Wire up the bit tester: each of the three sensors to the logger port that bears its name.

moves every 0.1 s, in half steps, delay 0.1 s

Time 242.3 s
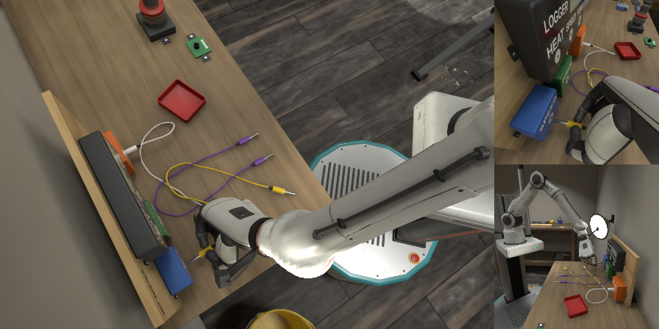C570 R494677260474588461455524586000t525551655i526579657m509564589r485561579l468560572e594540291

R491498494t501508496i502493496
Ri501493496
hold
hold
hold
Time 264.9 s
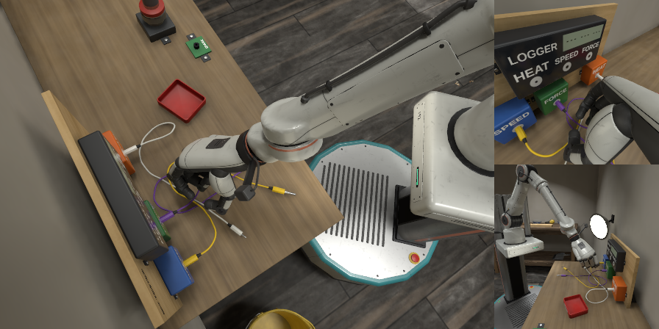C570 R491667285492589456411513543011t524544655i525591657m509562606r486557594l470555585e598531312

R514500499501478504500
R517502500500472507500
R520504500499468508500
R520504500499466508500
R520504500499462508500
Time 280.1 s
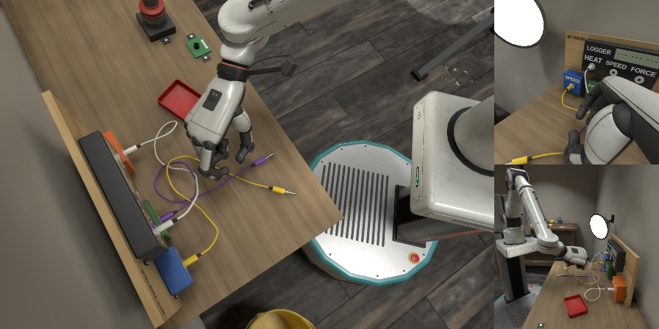C570 R508665305530586460436487425012t525543655i525590657m509562605r486557594l470556585e582548338

R511514512505450504500
R510514510506452505500
R512514506508450504500
R514514505508448504500
R512512506510450503500
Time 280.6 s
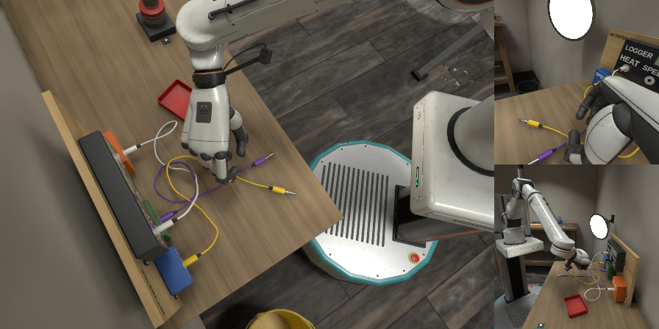C570 R511669309540590480474490404012t525543655i525590657m509562605r486557594l470556585e574558336

R514514505510450503500
R515514504508450501500
R515516504509450498500
R515518504510454497500
R518522504508466494500
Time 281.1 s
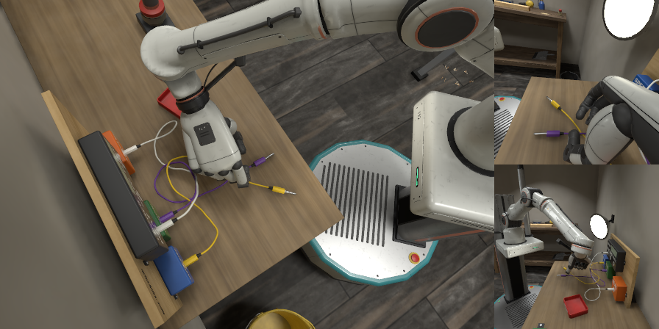C570 R514673312541591507522498402012t525543655i525590657m509562605r486557594l470556585e567568329

R519522506505476494500
R514516505502488496500
hold
hold
hold
hold
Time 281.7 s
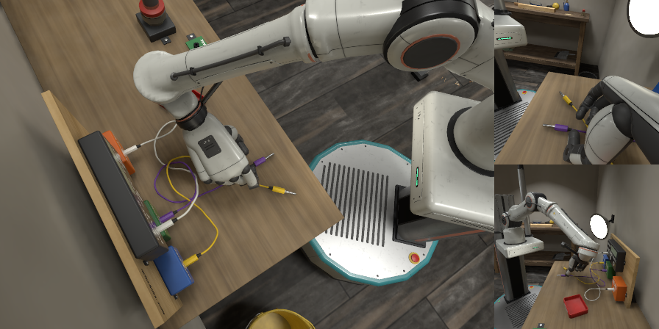C570 R517677313542589517536500407012t525543655i525590657m509562605r486557594l470556585e565573325

hold
R516510505
R530522507
R534528509
R529530508498498501500
R519528506
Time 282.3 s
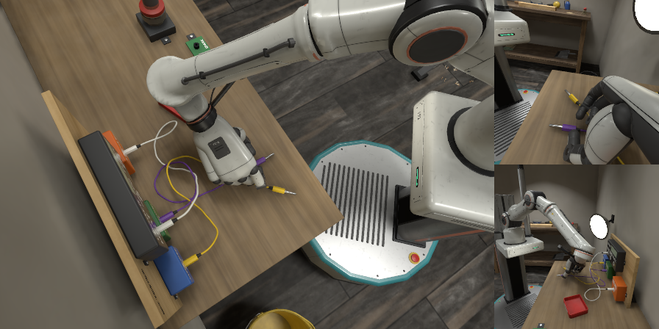C570 R523684315542589517537500407012t525543655i525590657m509562605r486557594l470556585e566571326

R511522504
R505512504500500500500
hold
hold
Rt500506500i501495500
hold
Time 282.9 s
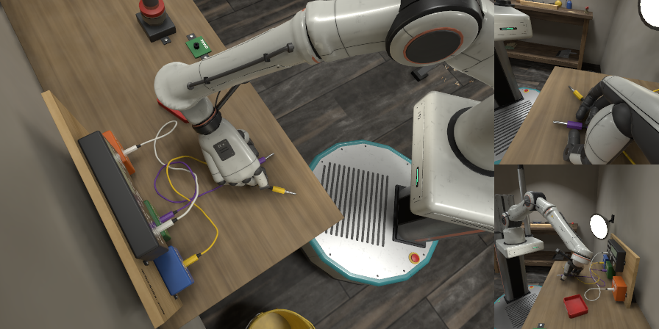C570 R525687315542589517537500407010t525544655i525589656m509562605r486557594l470556585e565572326

Ri500495500
Rt499502500i500495500
Ri500495500
Rt499502500i500495500
Rt499503500i500495500
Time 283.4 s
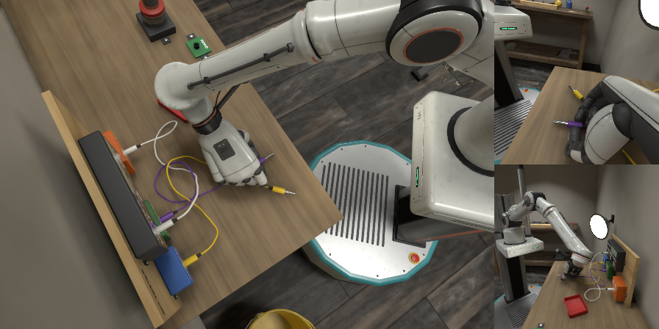C570 R525687315542589517537500407001t525549654i526581657m509562605r486557594l470556585e565572326

Rt499500500i500499500
Rt500502499i501498499m500500497r500500497l501500498
Ri501498498m500499495r500500496l501500496
Rt500504498i501496498r500500496
Rt500504499m500500495r500500496l501501496
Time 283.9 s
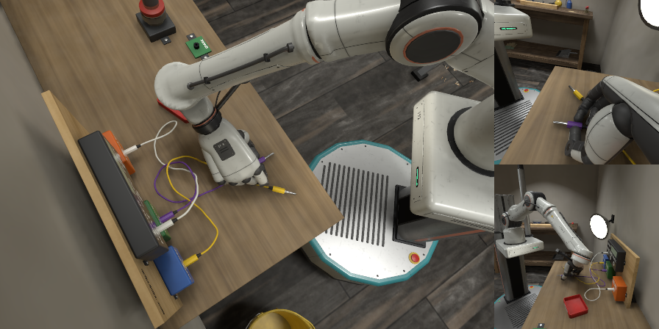C570 R525687315542589517537500407000t525550654i526580656m509561601r486557590l470556581e565572326

Rm500500495r500500496l501501496
Rt500503499i500497499r500500496
Rm500500496r500501496l500501497
R503492500t500507497i501493497m500501497
R503478500t501513495i502488494r499502498l500501498
